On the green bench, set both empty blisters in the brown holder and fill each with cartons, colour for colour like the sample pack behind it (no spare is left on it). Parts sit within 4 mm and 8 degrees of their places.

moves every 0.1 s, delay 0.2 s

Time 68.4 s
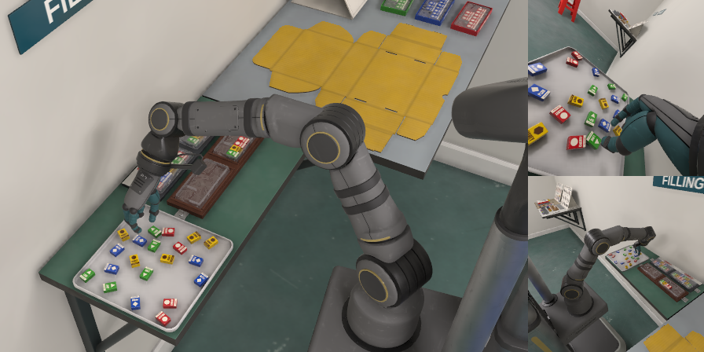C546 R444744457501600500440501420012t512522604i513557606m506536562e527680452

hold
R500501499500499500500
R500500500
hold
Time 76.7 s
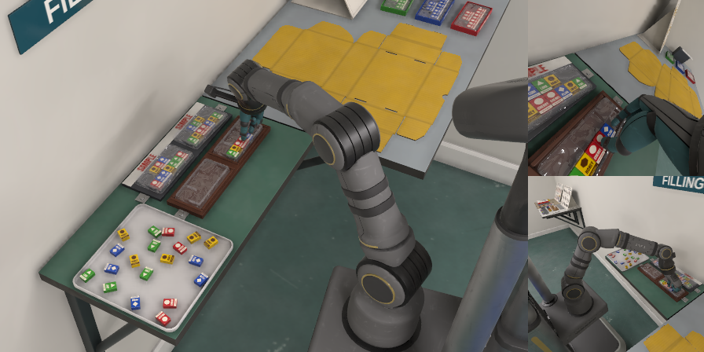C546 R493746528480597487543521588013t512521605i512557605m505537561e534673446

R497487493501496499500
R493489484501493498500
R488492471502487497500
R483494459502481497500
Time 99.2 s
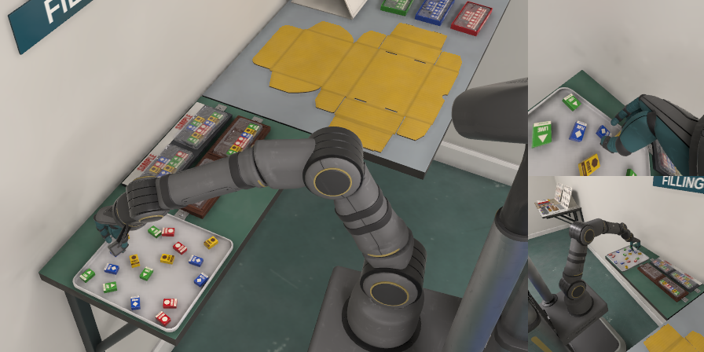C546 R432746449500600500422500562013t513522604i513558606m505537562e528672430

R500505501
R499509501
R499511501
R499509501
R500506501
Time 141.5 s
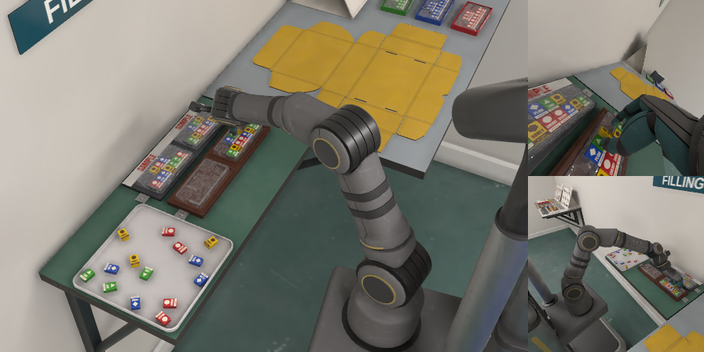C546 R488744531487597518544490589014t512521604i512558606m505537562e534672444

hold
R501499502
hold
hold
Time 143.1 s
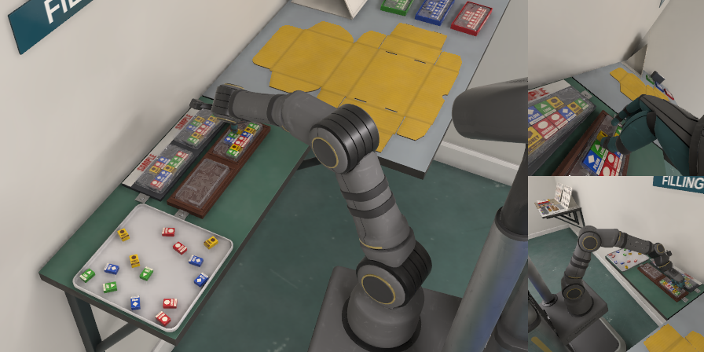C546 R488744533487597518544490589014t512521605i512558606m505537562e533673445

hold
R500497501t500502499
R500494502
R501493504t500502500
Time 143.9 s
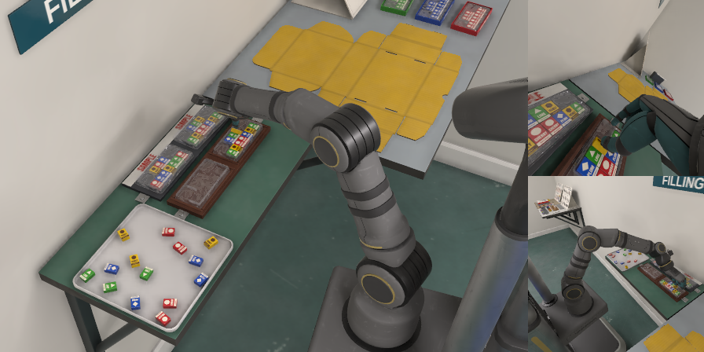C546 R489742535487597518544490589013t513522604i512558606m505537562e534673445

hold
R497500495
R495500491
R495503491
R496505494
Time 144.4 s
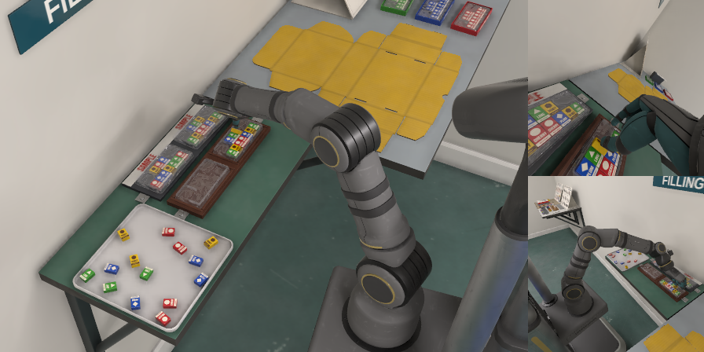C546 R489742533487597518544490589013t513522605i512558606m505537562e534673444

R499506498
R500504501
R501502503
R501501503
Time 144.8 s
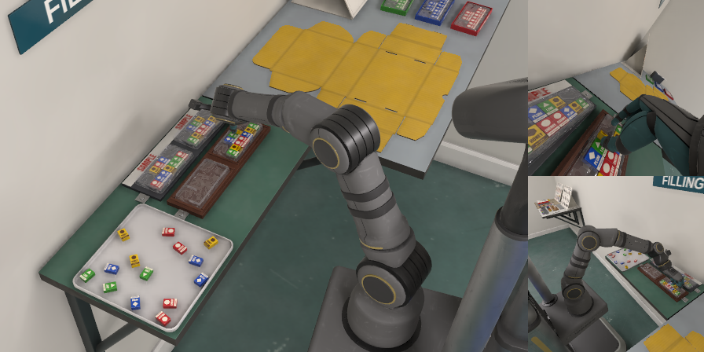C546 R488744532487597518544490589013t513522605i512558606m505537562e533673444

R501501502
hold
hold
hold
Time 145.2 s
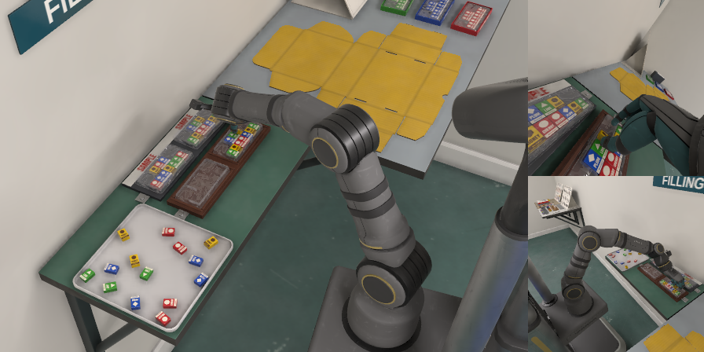C546 R488744533487597518544490589013t513522605i512558606m505537562e533673444

R500499500
R499497499
R500495500
R501494502
R502497504
R502499504
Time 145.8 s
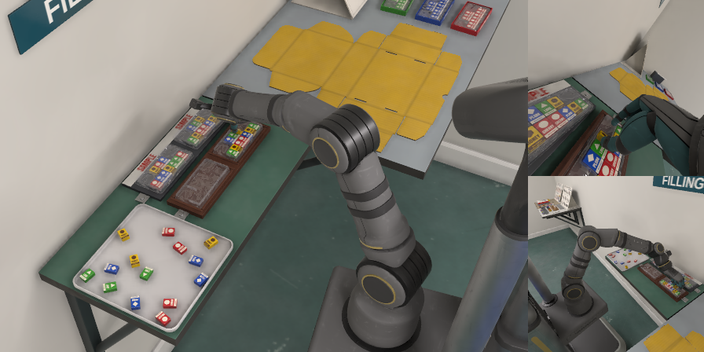C546 R488743532487597518544490589013t513522605i512558606m505537562e533673444

R501502503
R500503501
R500504500
R499504500
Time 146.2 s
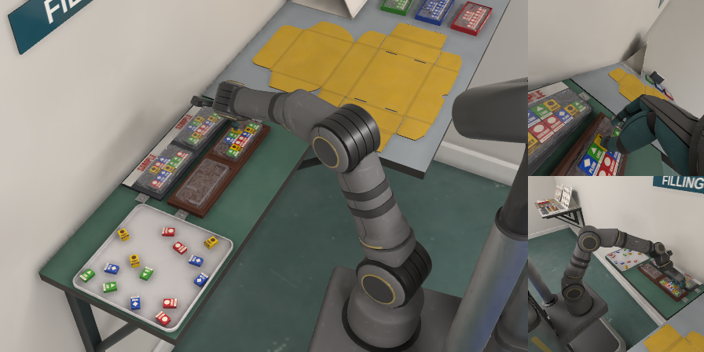C546 R489743534487597518544490589013t513522605i512558606m505537562e533673445

R499504500
hold
R500504500t499499500
hold
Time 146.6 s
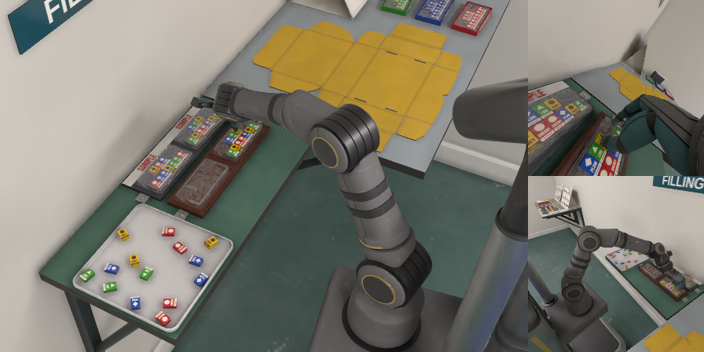C546 R489744533486597518544490589012t513522604i512558606m505537562e533673445

hold
R500503501
Rt499498500
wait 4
R500499500
R499495500499501499500
R497494498493501497500
R494496495487501495500
R493500492482501493500t500501500
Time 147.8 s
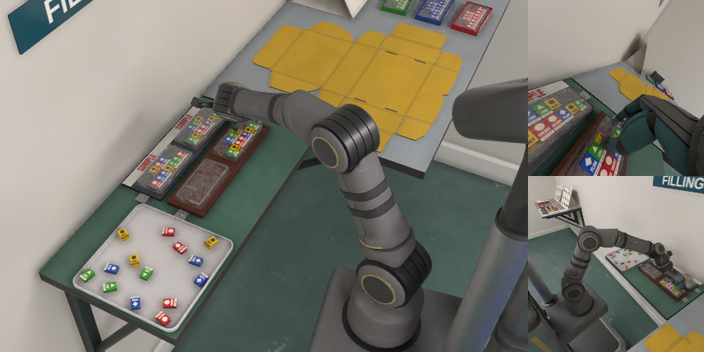C546 R489743533487598517545490589014t513521604i512558606m505537562e533673445

R492502491481501493500
R493504492486501495500
R495505494492500498500
R497504495
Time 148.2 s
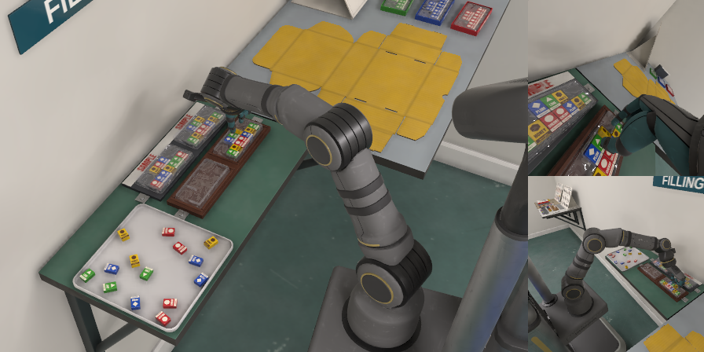C546 R487743530495600498546504589013t513521604i512558606m505537562e530677450

R498502496
R498500497
R498499497
R498499497
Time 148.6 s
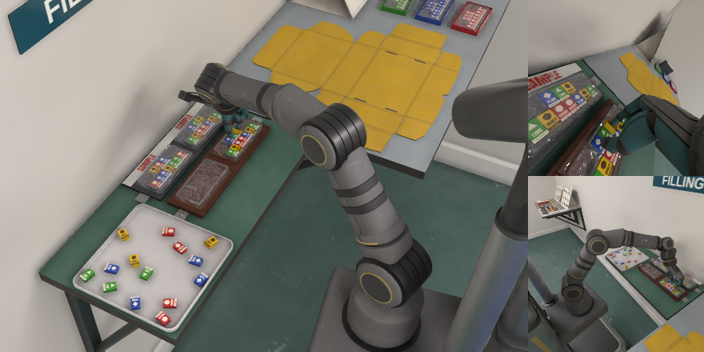C546 R486744528496600493546508589013t513522604i512559606m505537562e529677450

R498498497
R498497497
R498496497i500499499
R498497496i500498499
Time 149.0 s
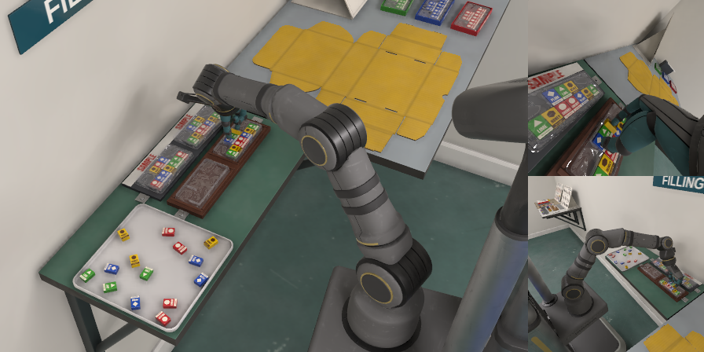C546 R485744527496600493546508589013t513522604i512559606m505537562e529677450

R498497496
R498498496
R497499496
R497500496
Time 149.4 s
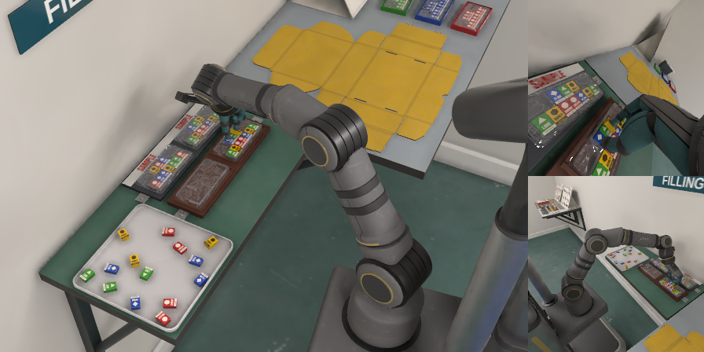C546 R484743526496600493546508589013t513522604i512558605m505537562e530677449

R497501496
R498500497
hold
R500496499
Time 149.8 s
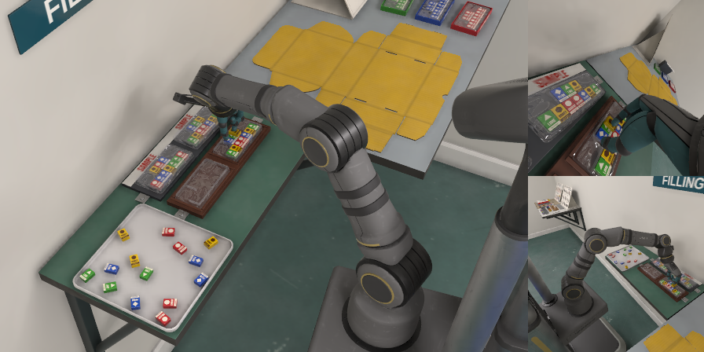C546 R483742524496600493546508589013t513522604i512557605m505537562e529676448

R501493501501500499500i501500501
R504495506504500498500
R506500511507500496500i500501500
R505502510
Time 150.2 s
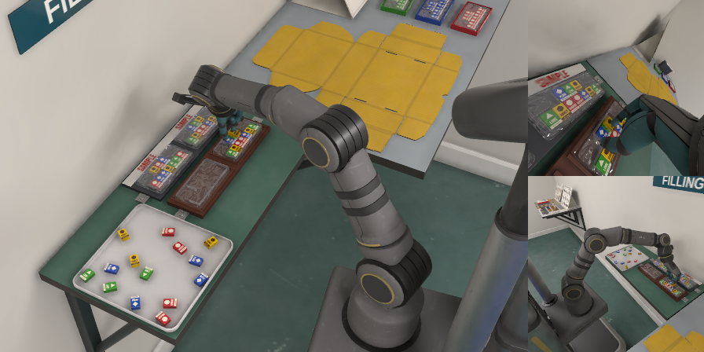C546 R484741524497600494546507589013t513522604i513558606m505537562e530676448

R503502506504500498500
R501500502
hold
hold
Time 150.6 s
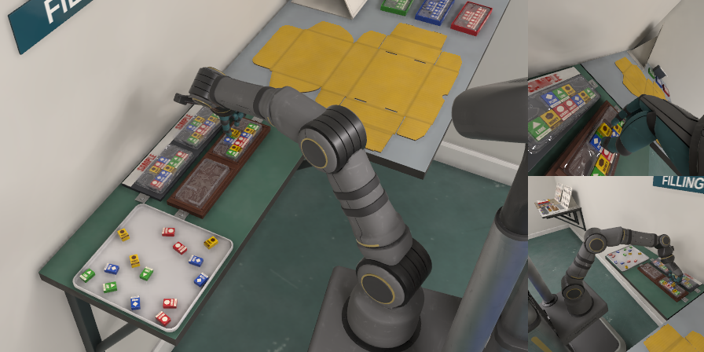C546 R485742527500600500546500589013t513522604i513558605m505537562e529676448

hold
hold
hold
R500500499
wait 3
R501503503499500500500
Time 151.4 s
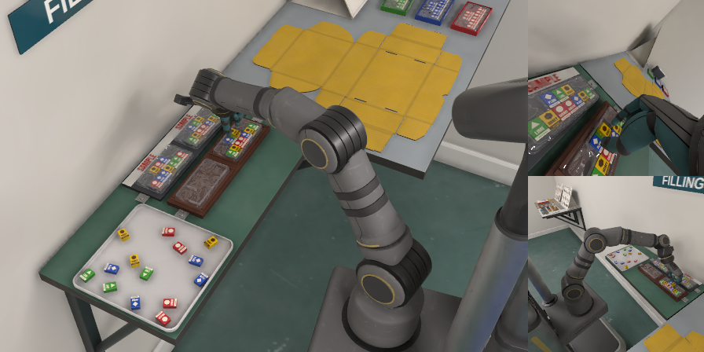C546 R485741527500600501546499589013t513522604i513558605m505537562e529676447

R501507505
R501509505499501500500
R501508502
R501505501
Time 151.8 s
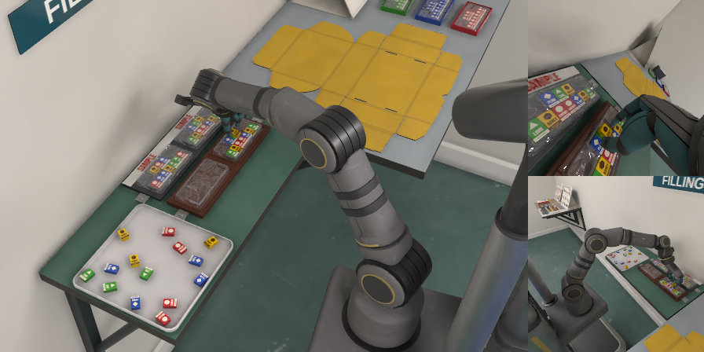C546 R486744528500600500546500589013t513522604i513558605m505537562e528677448

R500503500
hold
Rt500502500i500498500
Rt500505500i500496500
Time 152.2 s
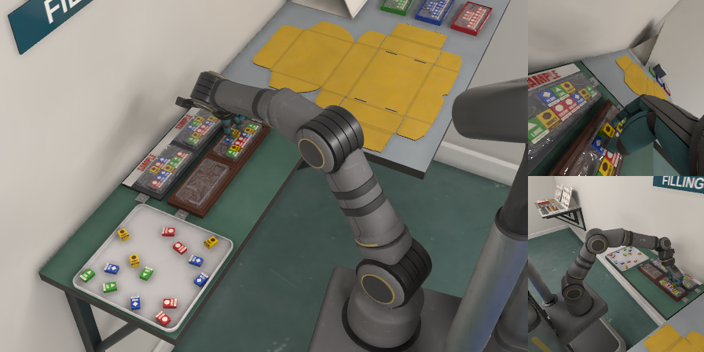C546 R486745528500600500547500588013t513522604i513558605m505537562e528677449

hold
Rt500504500i500496500
Rt500504500i500496500
Rt500504500i500496500
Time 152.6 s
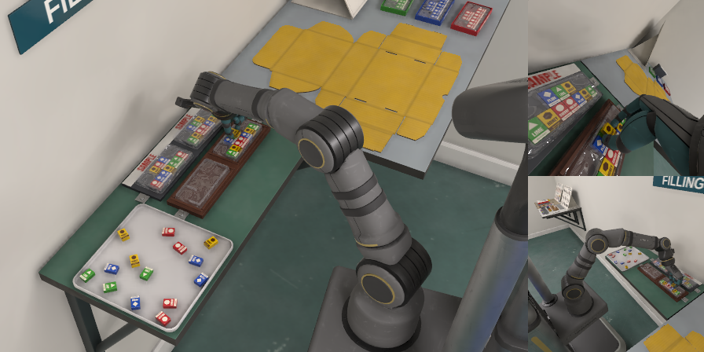C546 R486745528500600500547500588007t513526604i513554605m505537562e528677449

Rt500501499i500498499
Rt501504498i501495498m500500498
Rm500500497
Rt501505499i501495499
Rt500505499m500500497
hold
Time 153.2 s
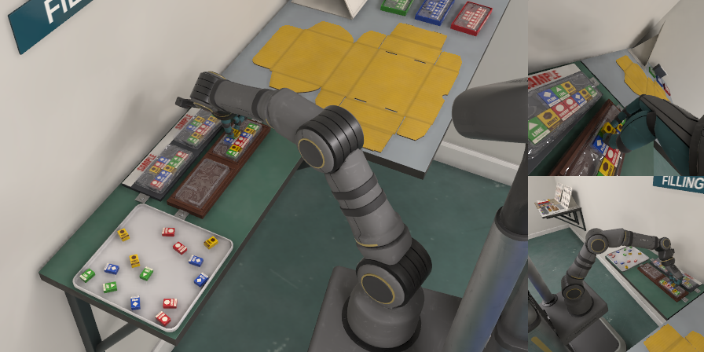C546 R486745528500600500547500588005t513527604i513552605m506537560e528677449

Rm500500497
hold
R500499500
R500493500
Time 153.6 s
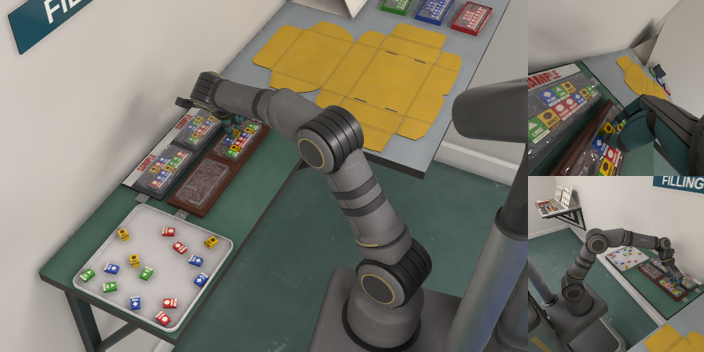C546 R486745528500600500547500588004t513527604i513552605m506537557e528677449

R500487501
R501488501501500501500
R502494501503500502500
R502499501507500503500
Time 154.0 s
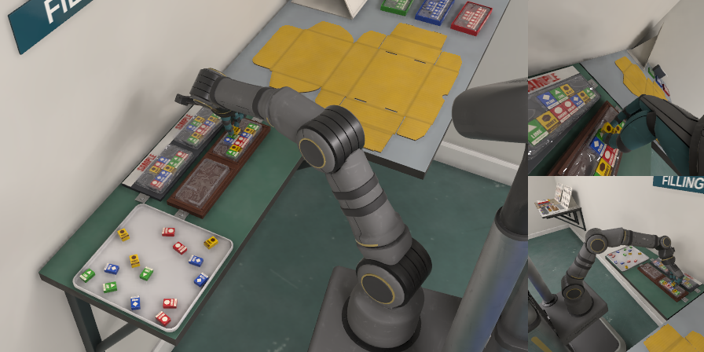C546 R486742528500600500547500588004t513527604i513552605m506537556e529677448

R502501501510501504500
R503502502512501506500
R504502502513501507500
R504502502513501507500
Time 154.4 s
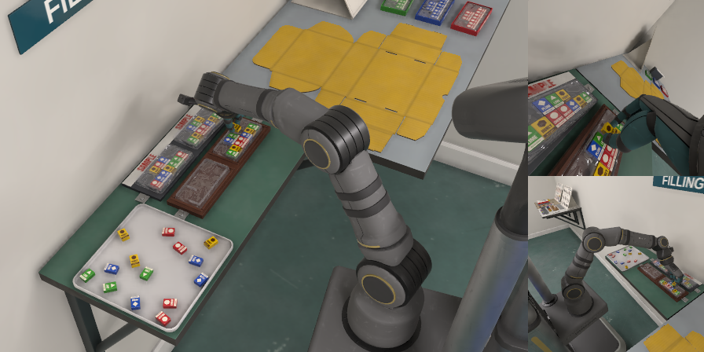C546 R486742529495599510547494588004t513527604i513552605m506537556e530675445

R504502501511501506500
R502502501509500505500
R502502501506500503500
hold
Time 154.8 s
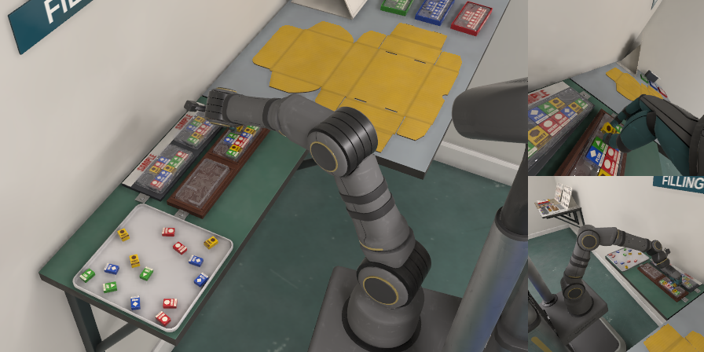C546 R488743530486596525549485586004t513527604i513552605m506537556e532672442

hold
hold
R500502500502501500500
R500504500504501499500
R499505500
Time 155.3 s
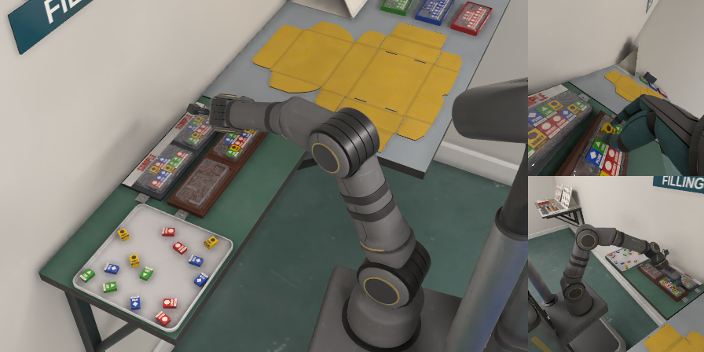C546 R488743530486595527549484585004t513527604i513552605m506537556e533672441

R499504500
R500502498
R501501497499500500500
R501500499493499498500
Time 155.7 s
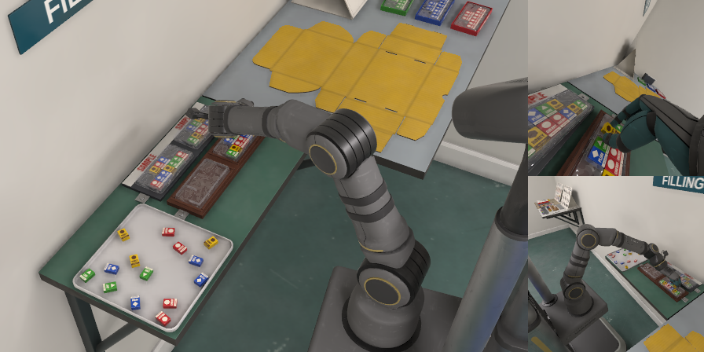C546 R488744530487594530550480584004t513527604i513552605m506537556e532672441

R500501502486498496500
R499501505481498493500
R497501505481498492500t501504499i500496499
R497500504486499494500t500501500i500499500
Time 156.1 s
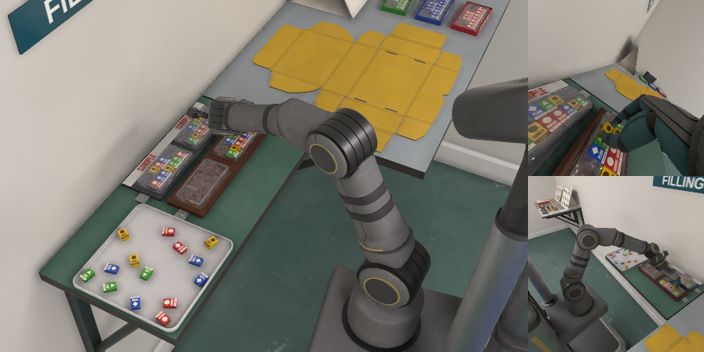C546 R488745530489597520548487587004t513527604i513552605m506537556e531674444

R498500502t500499500i500501500
Rt500499500i500501500
Rt500498500i500502500
R500500500t500497500i500503500
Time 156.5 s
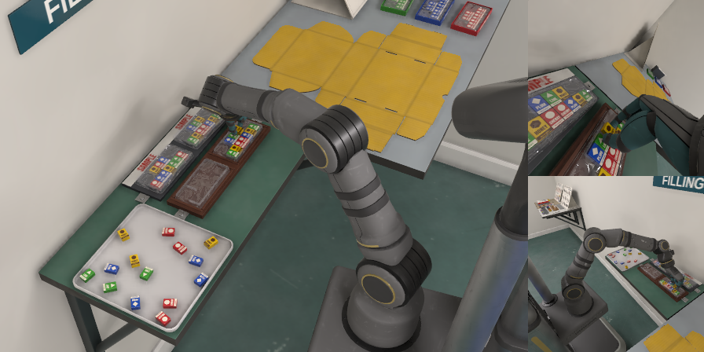C546 R487745531496600505547497588006t513526604i513553606m506537556e529676447

hold
hold
hold
hold
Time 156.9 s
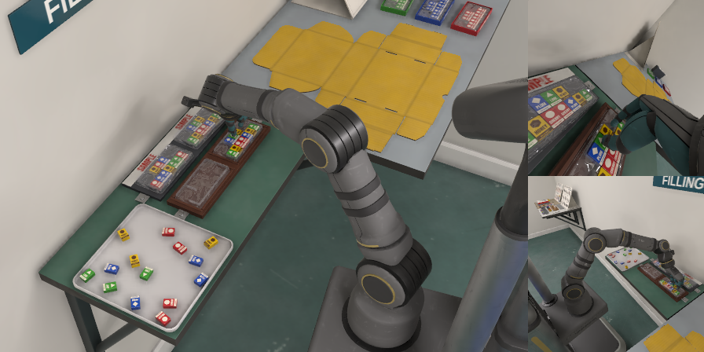C546 R487745530496600505547497588010t513523604i513556606m506537556e529676447

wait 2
R500493500
R499488499
R497487493500499499500t500499500m500500502
R493491485500497499500m500499503
R486495472500494499500m500499503
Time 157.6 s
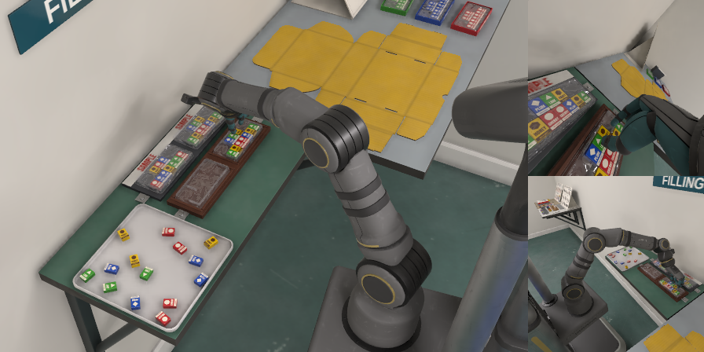C546 R487742530496600505547497588011t513523604i513557606m506537557e530675447

R480497460499492499500t500499500m500499503
R474498448499491499500m500500502
R471499441498489499500
R469500437498489499500m500501501
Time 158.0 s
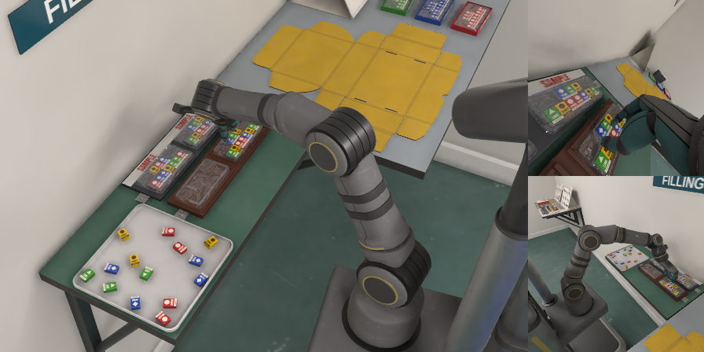C546 R481741517497600505539497592011t512522604i513557606m506535560e532672441

R469500437498488499500m500501501
R469500436498488498500
R469501436498488498500m500500501
R469502436499488499500
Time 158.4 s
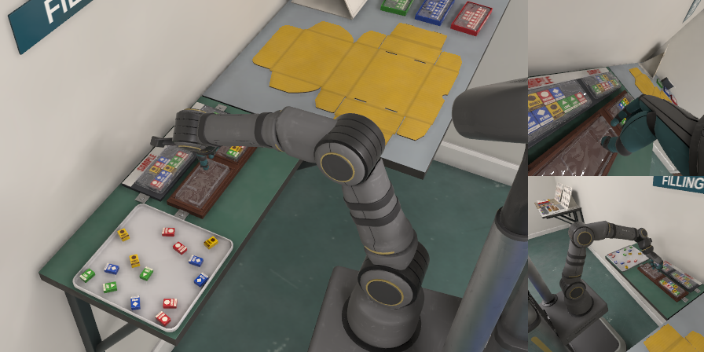C546 R471741495498600503525498597012t512522604i513557606m506536562e534670434

R469504437499488499500
R472507443499490499500
R476511451498491498500e490504496
R482512463499493499500
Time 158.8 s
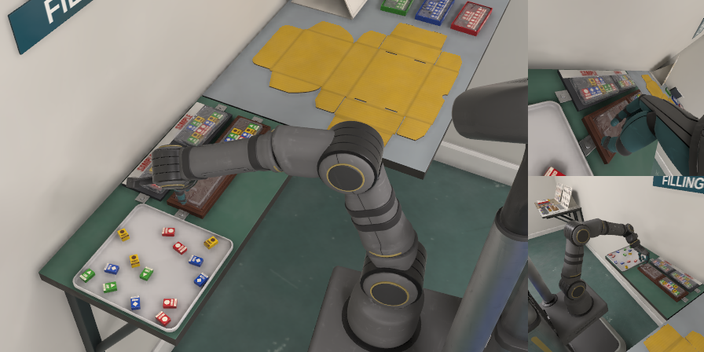C546 R461742472499600502511498599012t512522604i513557606m506536562e533669429

R487511474499495499500
R493507486499497500500
R496504494
R499501499
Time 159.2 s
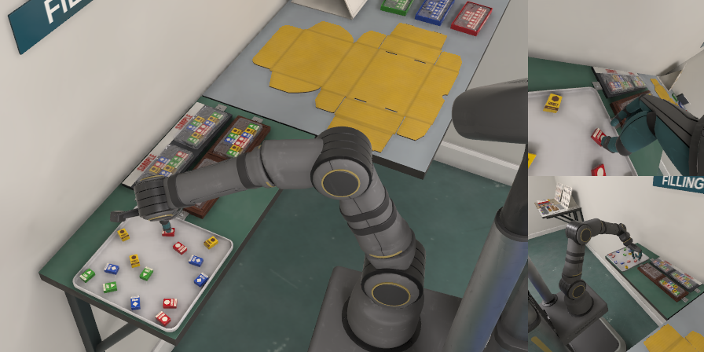C546 R456746461500600501504499600012t512522604i513557606m506536562e530671428

hold
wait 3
R500503501
R501507501
R501509501
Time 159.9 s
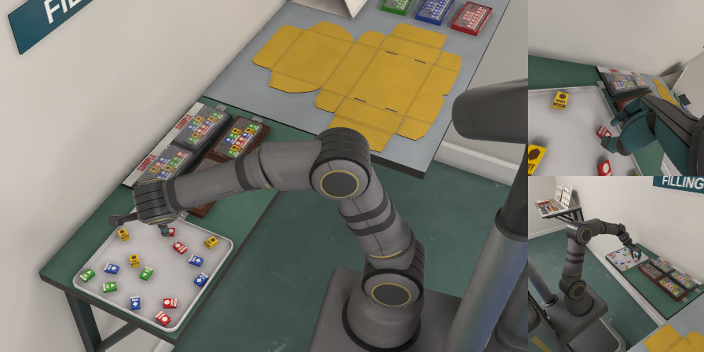C546 R455746461500600500504500600012t512522604i513557606m506536562e530671428

R500509500
hold
hold
R500500501
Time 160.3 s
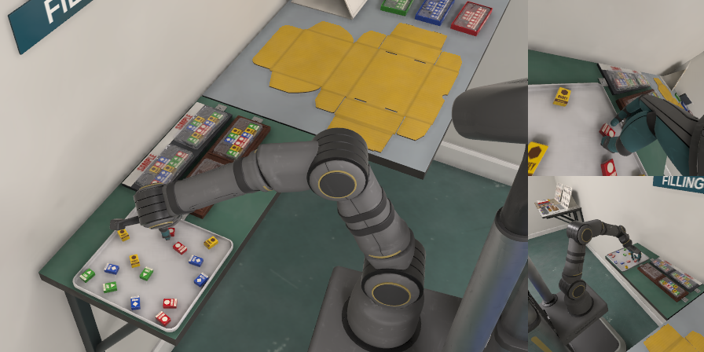C546 R455749461500600500504500600012t512522604i513557606m506536562e529671428

Rt500502500i499497500
Rt500504500i500495500
Rt500504500i500494500
Rt500504500i501494500
Rt500504500
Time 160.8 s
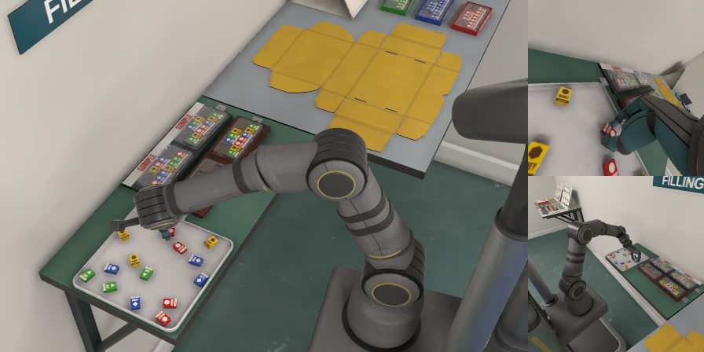C546 R455749461500600500504500600007t513525604i513553606m506536562e529671428

Rt500502499i500496498
Rt501504499i501494498m500500498
Rm500500497
Rt501507499i501494499
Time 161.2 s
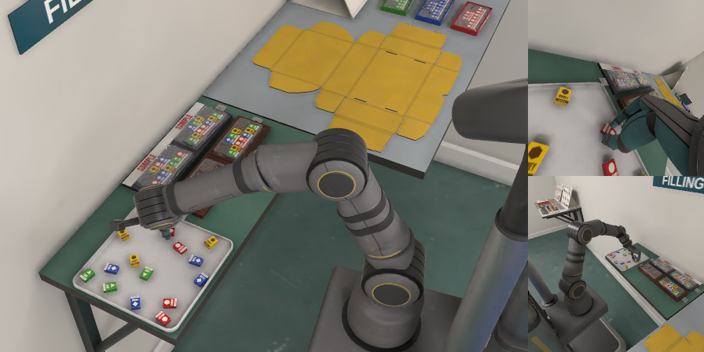C546 R455749461500600500504500600005t513525604i513550605m506536562e529671428

Rm500500497
Rm500500497
hold
R500499501
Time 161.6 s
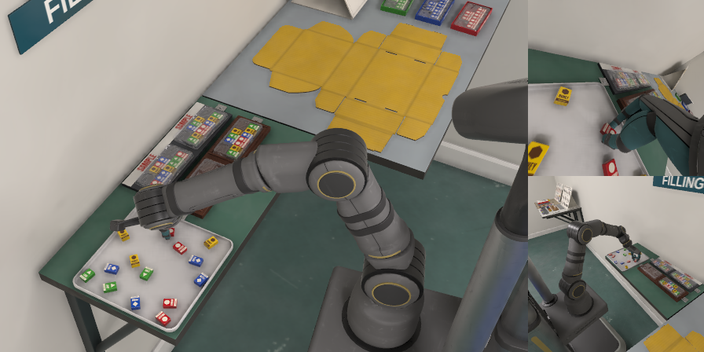C546 R455749461500600500504500600005t513526605i513550606m506536558e529671428

R500493501m500501498
R500487501500499500500
R501484501500495500500
R502484503501490499500
R504484505502481499500
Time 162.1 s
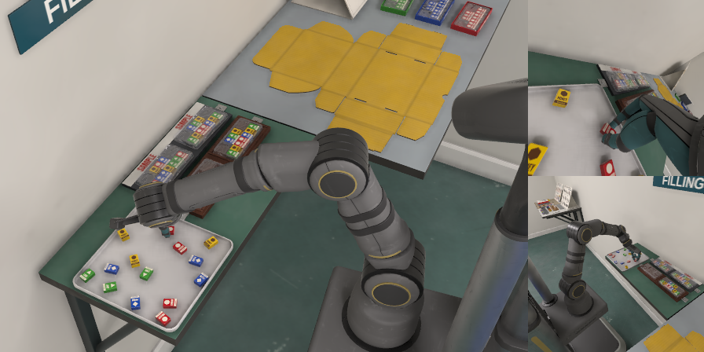C546 R455747461500600500503500600005t513526605i513551606m506537556e531671428

R505484507503472499500
R506488509503465499500
R507493510504460499500
R507497511504457499500
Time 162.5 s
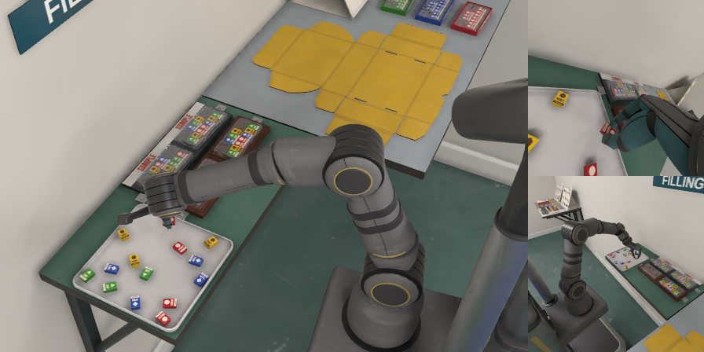C546 R457741463501600503478497598005t513526605i513551606m506537555e539667427

R508499511504457500500
R508499511503459500500
R507500510503462501500
R506499509503465502500
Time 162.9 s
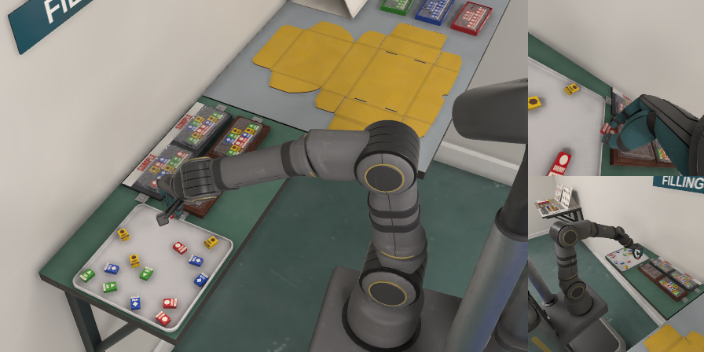C546 R459740466499600507433494574005t513526605i513551606m506537555e550665426

R505499509503469502500
R505499509503472502500
R505500508503473501500
R505500508502471502500
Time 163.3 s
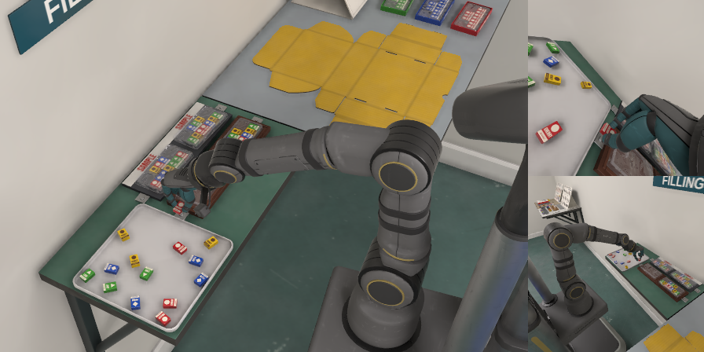C546 R461740469494599509409491541005t513526605i513551606m506537555e554664426

R505500509502469502500
R504499510502465504500
R505498511502461505500
R506499512502458505500
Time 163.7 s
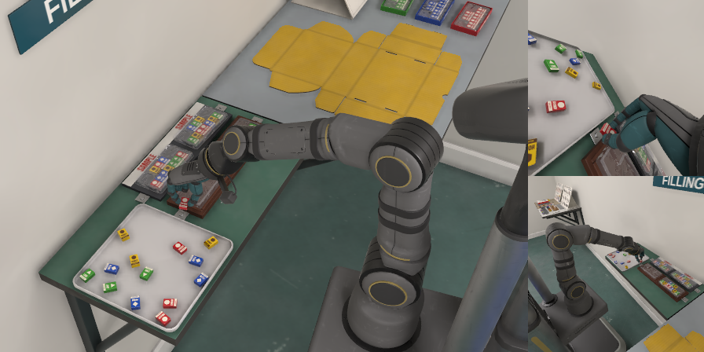C546 R463740472489599509401489507005t513526605i513551606m506537555e552665428

R507499513501456505500
R508501513501456505500
R508503513500456505500
R508505512499458504500
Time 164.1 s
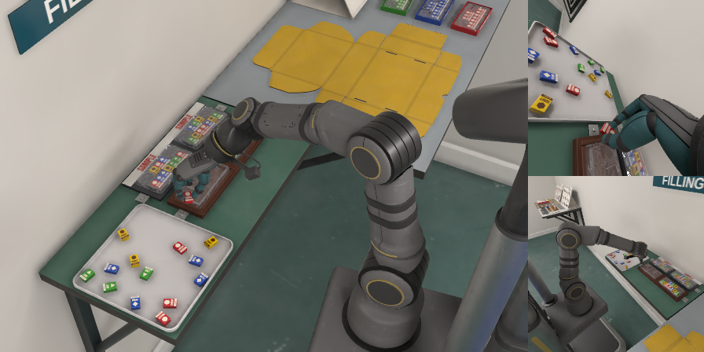C546 R465740476481598503411484458005t513526605i513551606m506537555e541668435

R507506511499461503500
R505506509499468503500
R504505507499477502500
R502504505499485501500
